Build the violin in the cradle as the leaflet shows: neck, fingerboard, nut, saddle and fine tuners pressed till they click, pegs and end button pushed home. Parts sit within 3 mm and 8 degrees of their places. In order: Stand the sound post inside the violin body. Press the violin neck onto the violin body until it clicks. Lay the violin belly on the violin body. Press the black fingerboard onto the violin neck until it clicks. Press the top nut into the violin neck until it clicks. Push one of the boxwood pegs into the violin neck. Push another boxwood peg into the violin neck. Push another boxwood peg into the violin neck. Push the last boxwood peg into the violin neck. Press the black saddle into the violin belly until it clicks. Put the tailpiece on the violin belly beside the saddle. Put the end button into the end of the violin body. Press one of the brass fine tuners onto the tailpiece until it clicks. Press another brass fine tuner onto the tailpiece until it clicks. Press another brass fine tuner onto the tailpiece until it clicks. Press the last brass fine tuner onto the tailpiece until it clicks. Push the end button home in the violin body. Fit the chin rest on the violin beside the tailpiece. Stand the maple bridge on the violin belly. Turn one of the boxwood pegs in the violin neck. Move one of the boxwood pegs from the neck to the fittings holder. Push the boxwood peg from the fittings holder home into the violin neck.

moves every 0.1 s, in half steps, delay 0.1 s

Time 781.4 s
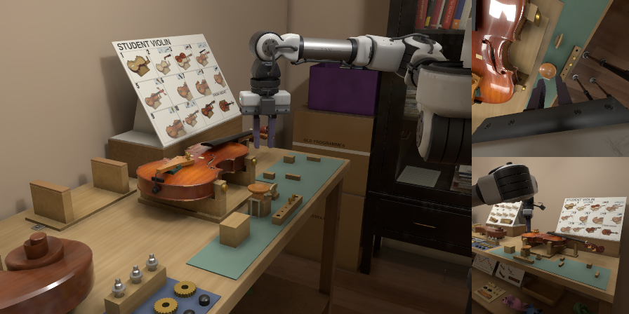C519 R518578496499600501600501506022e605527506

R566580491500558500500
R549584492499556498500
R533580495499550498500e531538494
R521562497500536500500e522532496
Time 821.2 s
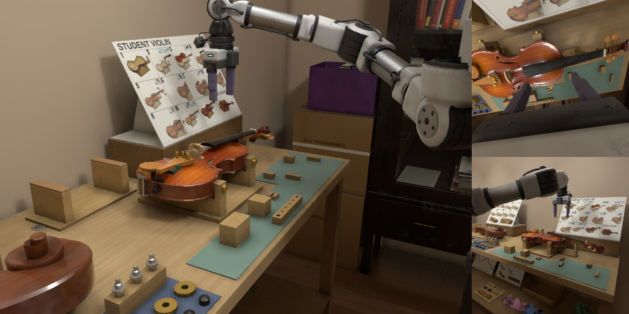C519 R490556546499600500549500587080e575520524

B497457500
B497457500
B497458500
B497459501
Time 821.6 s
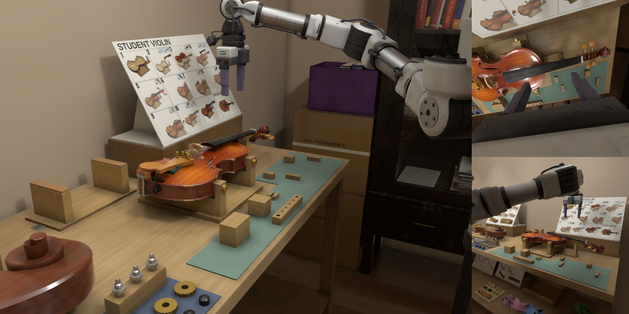C519 R498556563499600500549500587080e583520541

B497461501
B497463501
B498466500
B498469500
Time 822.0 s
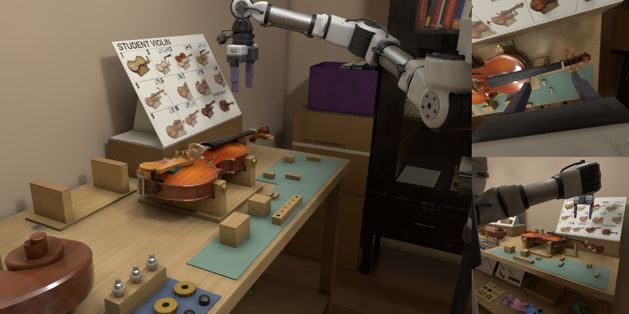C519 R505556578499600500548500588080e590520557

B498473500
B498478500
B499483500
B499488500
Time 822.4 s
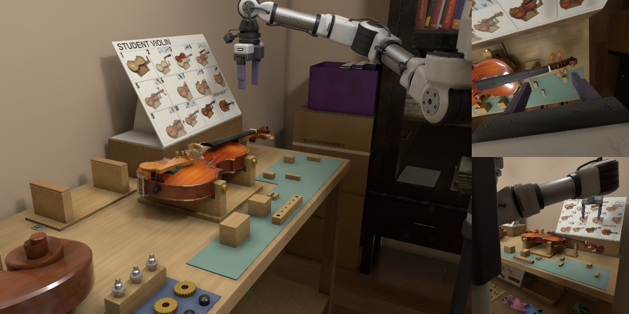C519 R510556588499600500548500587080e595520567

R499500498 B500492500
hold
hold
hold
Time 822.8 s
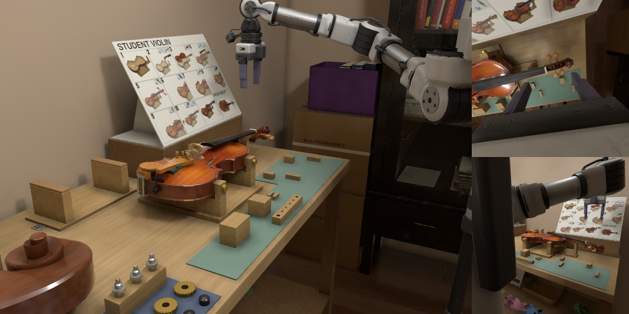C519 R511556590499600500548500587080e597520571

hold
hold
R504520500505500506460
R511542499513498514460
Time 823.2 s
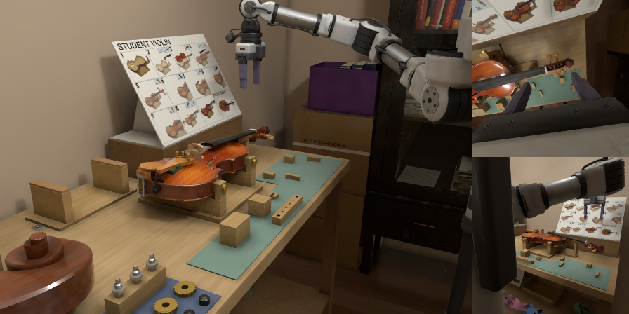C519 R511556590499600501548500588080e597520571

R526564499523496525460
R539576497532494536460
R548580495538494542468
R553580490538494544500
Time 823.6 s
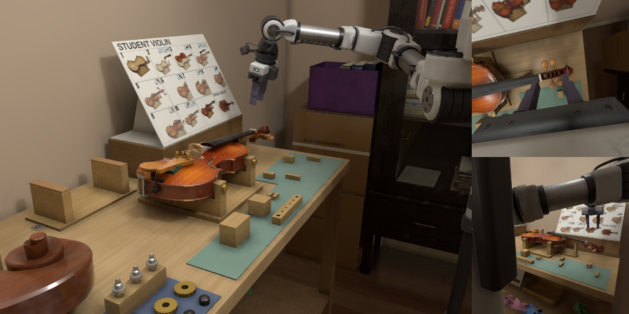C519 R517571590478595520547492588040e616525576

R555580490538492544500e639570490
R552578489538492542500e626590480
R543574493537492540500
R533566495533494537500
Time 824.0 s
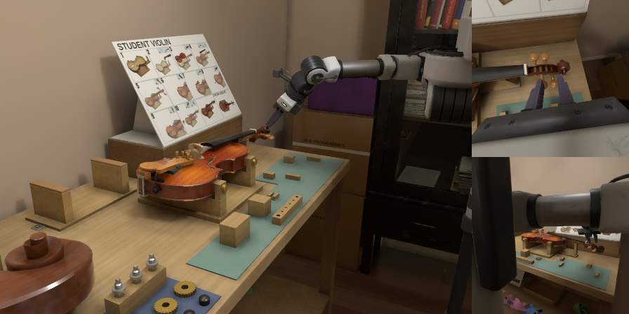C519 R528588589449574543546482587026e645540574

R520550500526496527500
R506532504517496518500
R500516504
hold
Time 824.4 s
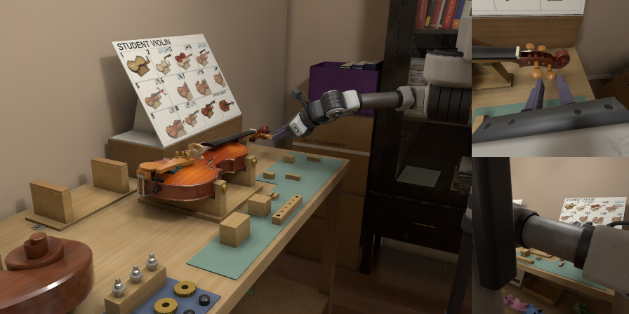C519 R532598589435556552547476585026e660560568

hold
R494506507502502499500
R489514514
R485516516502500499500
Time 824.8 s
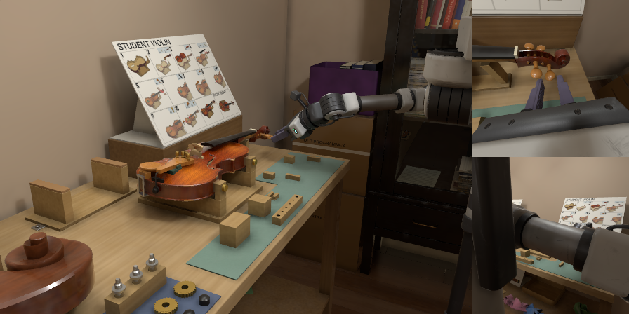C519 R531599590435555553548475584026e659561568

R486514513502500499500
R493508508
hold
hold
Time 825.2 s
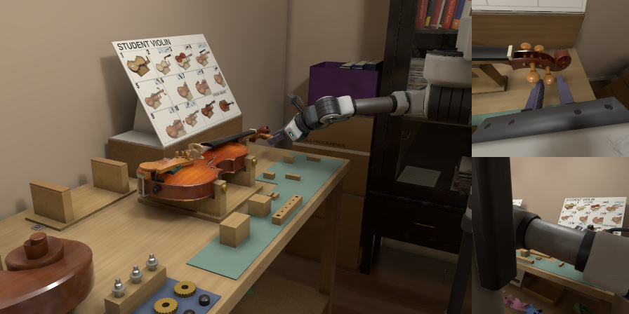C519 R529601592436555553548474584026e657563569

R500500500500500500492
hold
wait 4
R500500500496500502500
R499500498487500506500
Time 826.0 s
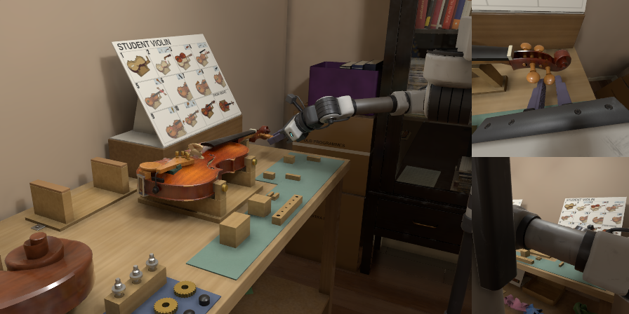C519 R529601592436555553548474584021e657563569

R499500498481500511500
R499500498479500512500
R499500498479500512500
R499500498481500511500
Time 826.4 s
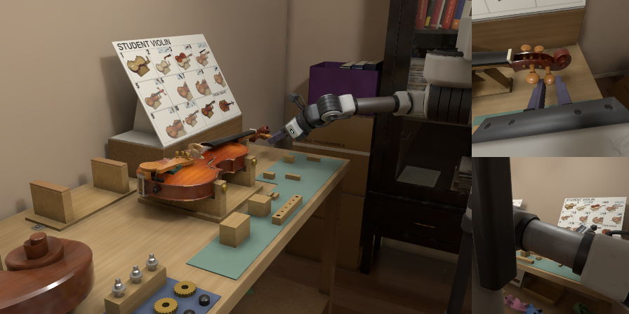C519 R529601592432557546549488586021e659564568

R499500498486500509500
R500500500493500503500e503508496
R500500500498500501506
hold
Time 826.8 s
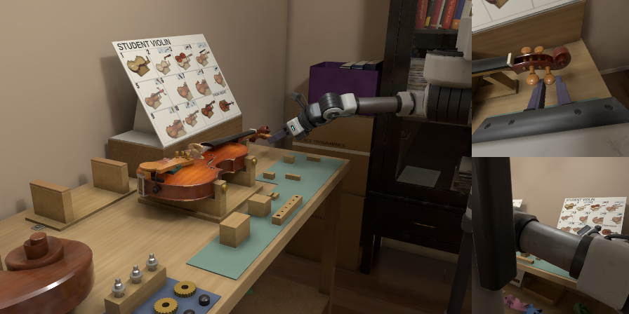C519 R529601592429557540549500587021e661565566

hold
hold
hold
hold
R511490495
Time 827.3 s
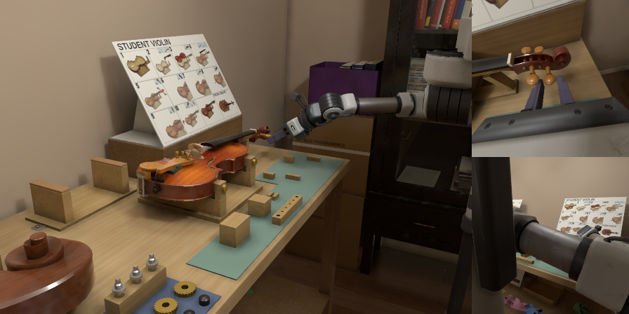C519 R529601592429557541549500587027e661566566

R520482486
R514476473
R502476468
R493480470
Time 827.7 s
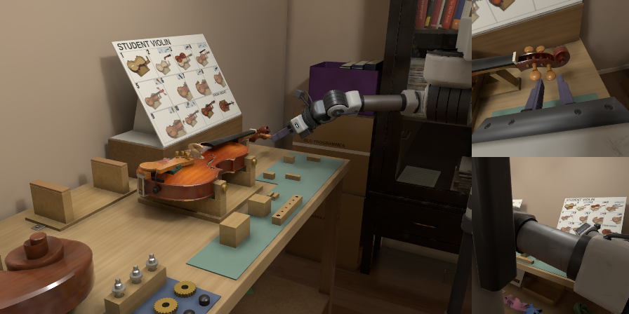C519 R531598589429557541549500587027e664564565

R489486476
R494494487
R497498495
hold
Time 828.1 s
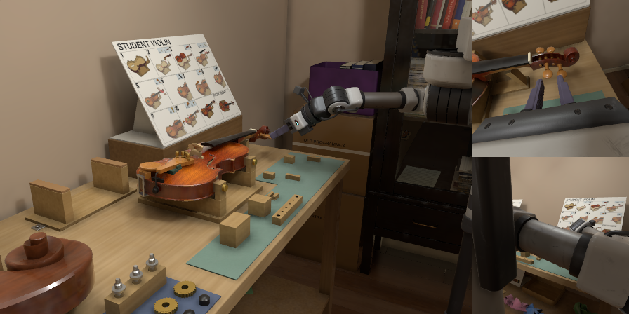C519 R530595584429557541549500587027e662563566

hold
R495488503497500493500
R487476506490500485500
R475468512482500471500
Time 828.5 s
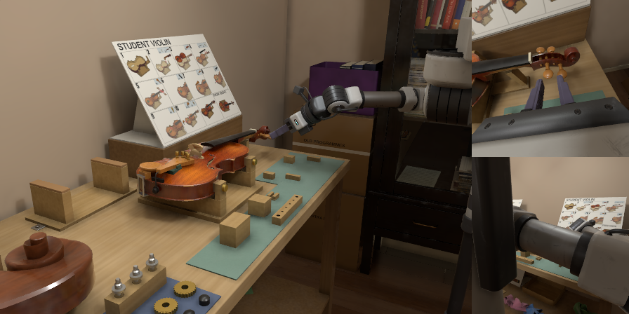C519 R529594584430559540549500587027e661561567

R464466517476500458500
R452464520472500451500e380394537
R446470521470498450500e364424527
R440482522469498448500e348446516
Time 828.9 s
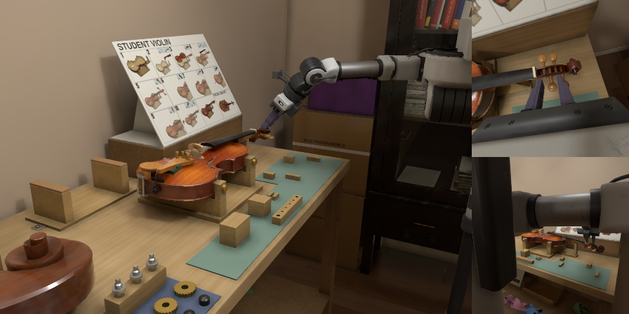C519 R522587587449581529550500587027e642538575

R440494522470500450500e339468505
R449514518471500454500
R460530514476500458500
R477532508484500470500
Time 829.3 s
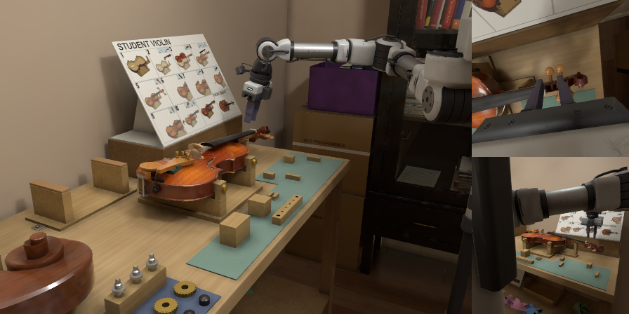C519 R509585591483598508549502587027e609531576

R491526504491500482500
R500514504496502491500
hold
hold
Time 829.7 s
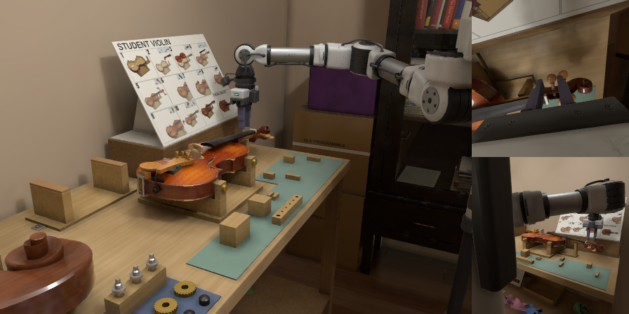C519 R506591592499600499549502587027e595534574

hold
R500512500
R500522500
R500526500
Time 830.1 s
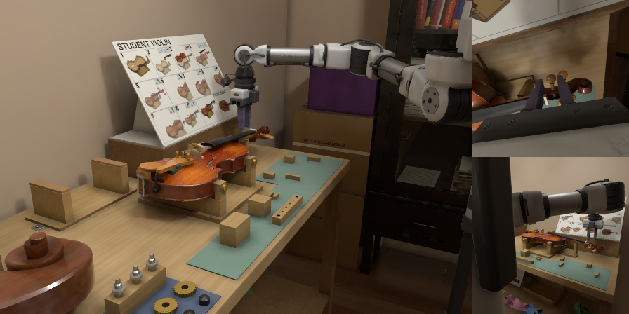C519 R506591592499600499549501587027e595534574

R501522502
R500514500
R500506500
hold
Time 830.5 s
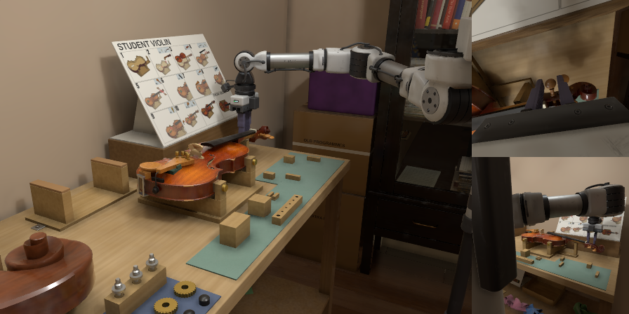C519 R506596592499600499550501587027e595536574

R500502500500500500492
hold
hold
hold
hold
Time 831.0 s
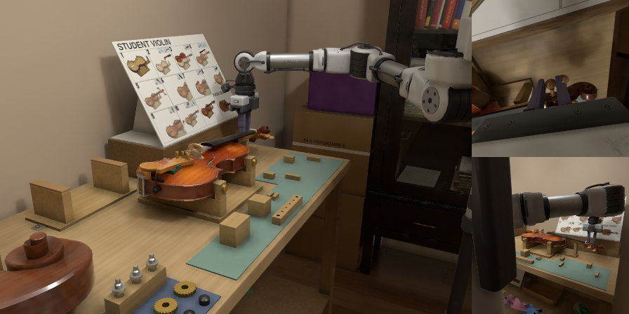C519 R506596592499600499549501587020e595536574

hold
R500502500502500499500
R500502500507500497500
R500502500514500491500
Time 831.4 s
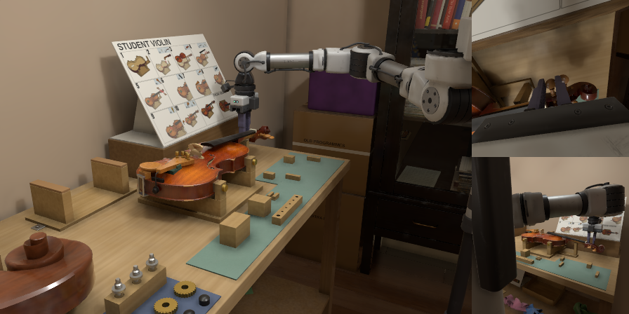C519 R506596592500600500550500587019e595536574

R501500502517500490500
R501500502517500490497
R500500500515500490491
R500500500514500493500
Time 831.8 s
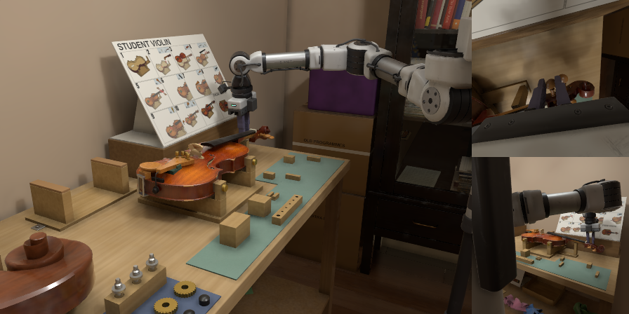C519 R506596592507599512549486586019e592533573

R500500500509500496506
hold
hold
hold
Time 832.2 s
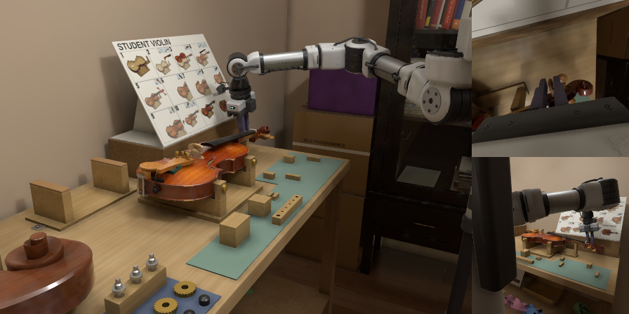C519 R506596592510598518549480585019e590531572

R500500500491500504497
R499500498481500511500
R499500498469500519500
R499498498458498524497
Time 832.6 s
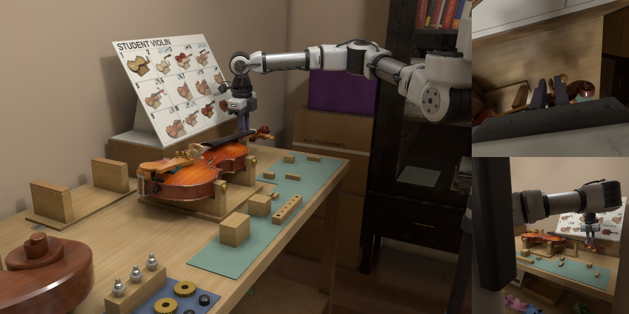C519 R506596592504600508549491587016e592533573

R497498499453498527500
R497498499451500528497
R498500496451500528500
R498500496453500527497
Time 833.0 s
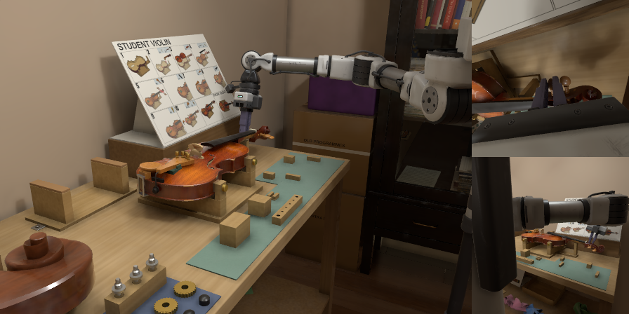C519 R506596592485595473547531583011e599543576

R497498499460500523500e508556498
R496496497466500521500e494582492
R496494497473500517500e478604482
R497496499480500514500e465602472
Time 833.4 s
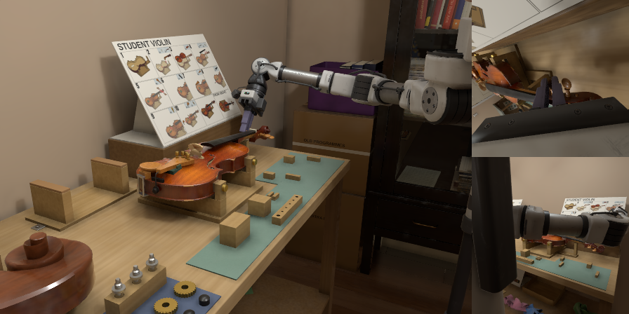C519 R506595591470580447539560570008e600557575

R500502500486502509504e468574475
R500504500493502503500
R500502500
hold
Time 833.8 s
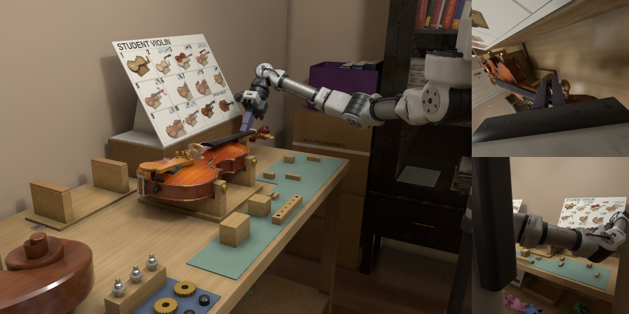C519 R506596591466573441535568564012e595572571

R502494504e489506496
R509484514501500497500e486502493
R510482515508500494500e497484504
R505482511521500488500e510464513
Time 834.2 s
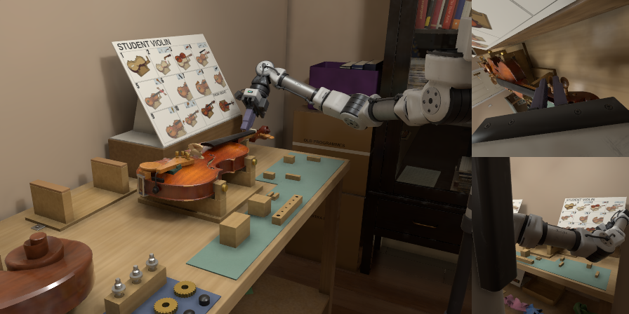C519 R507594593467574441536567564012e593573570

R500488504532500483514e517454516
R496494497538500478500e514448516
R497498495543500475500
R497498495545500474500e502450508
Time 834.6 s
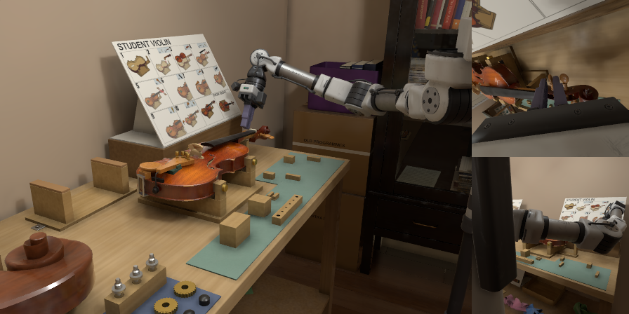C519 R507592593479590462544544578012e596564573

R495498494543500475500e492442506
R495498494543500475500e486438502
R495500494543500475500e479436499
R497500495545500474500e477442493
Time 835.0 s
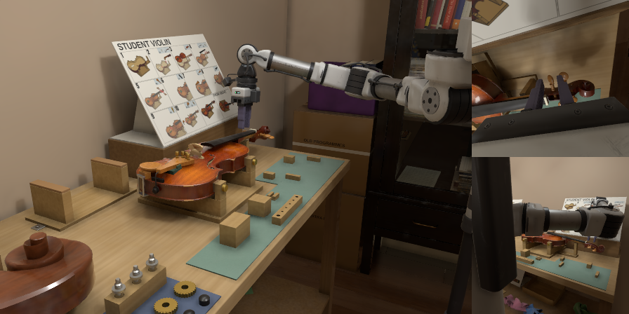C519 R506591592496600494549507587026e595552574

R497500493545500474500e465436488
R495500494543500475500e457442483
R495502494543500475500e451444477
R497504495543500475500e447450472
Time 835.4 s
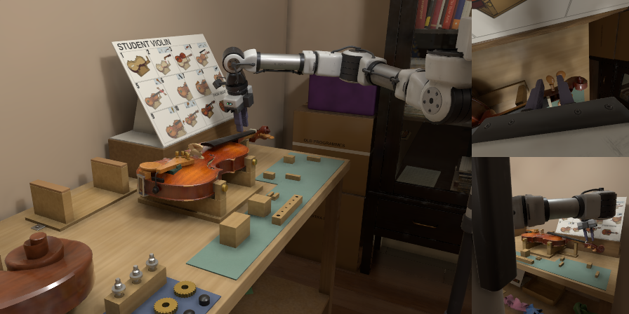C519 R505591591515595528547468583026e588539572

R497504495542500476500e442450466
R497502495538500478500
R496502497531500481500
R496504497523500487500
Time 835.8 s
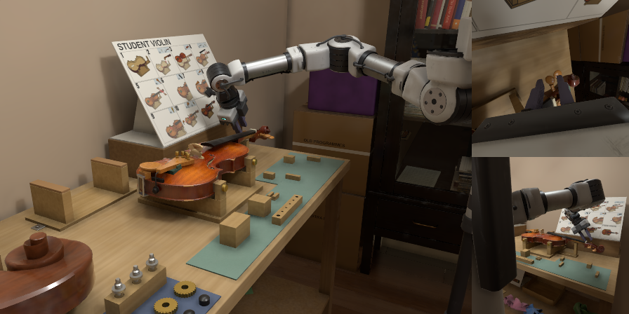C519 R504592590530578554539438568026e576529565

R499500498514500491500
hold
R500500500
hold
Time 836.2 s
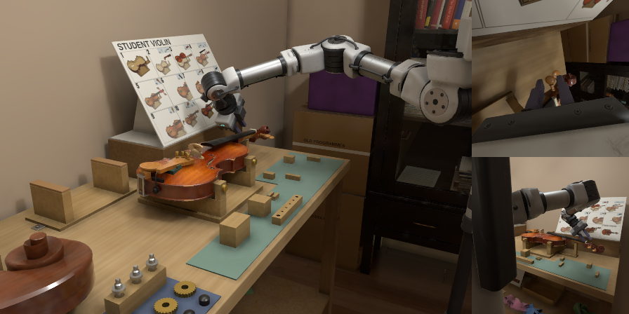C519 R504592590534572561535430563026e572529562

hold
hold
hold
R502502499
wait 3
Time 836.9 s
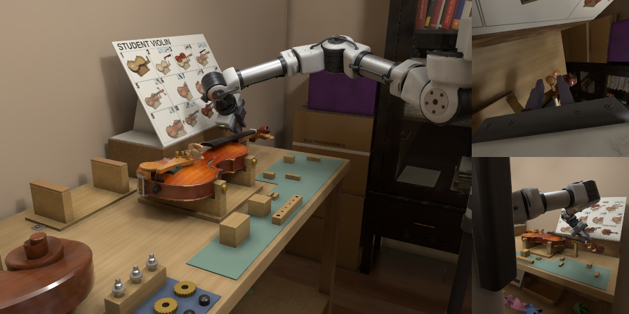C519 R504592589534572561535431563026e572530562

R501504502506502495500e489494490
R502506504514502491500e476492482
R501508506516502488500e469492477
R504510509516504488500e470500479
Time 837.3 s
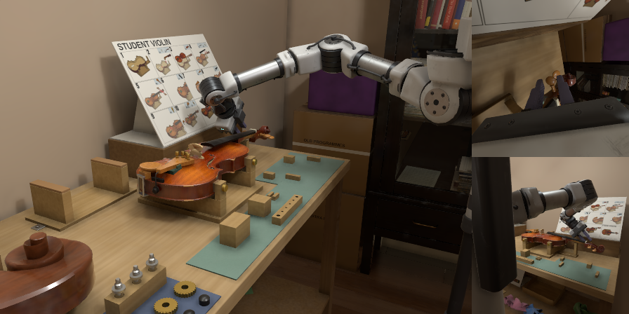C519 R504593590538566565533425558026e569529560

R507512510512504492500
R508512512505500496497
R506506508
R502502504500500500500
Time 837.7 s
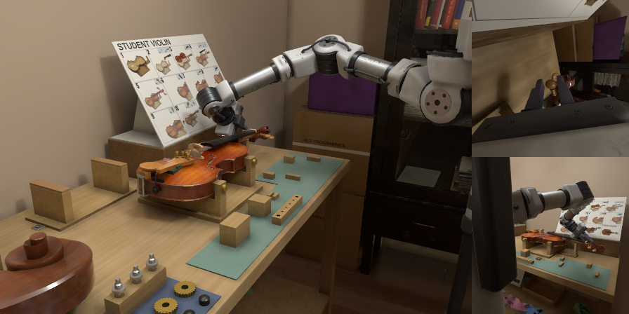C519 R506595592542560568529420552026e566529558

hold
R500502500500500500497
hold
R500500500500500500497
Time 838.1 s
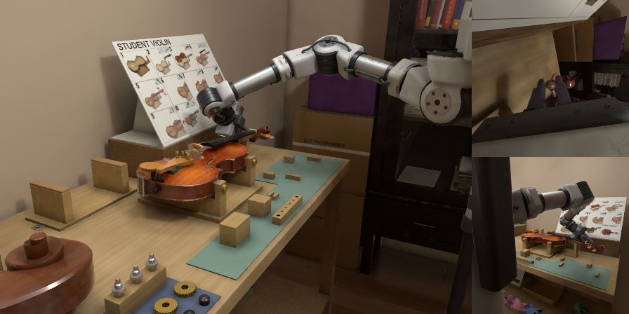C519 R506596592542560568529420552021e566529558

hold
R500500500498500501500
R500500500494500505497
R500500500486500509500
R499500498476500514500
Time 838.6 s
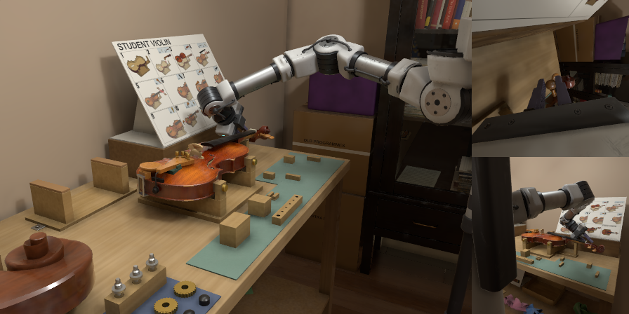C519 R506596592541562567531421553020e567529559

R501502497466500518500
R502502499464500522500
R502502499462500522500
R501502497462500522500
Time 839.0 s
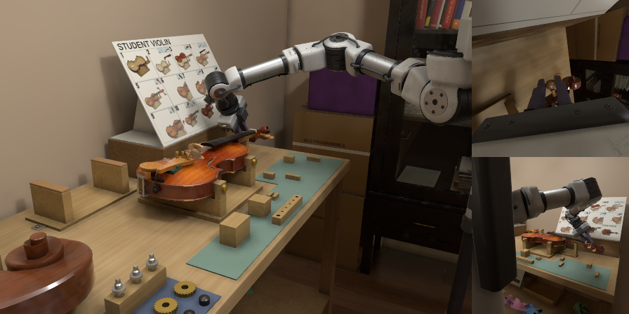C519 R506596592532579552539439569020e575528564

R501500497462500522500
R500500500459500521500
R500500500461500521500
R500502500466500521500
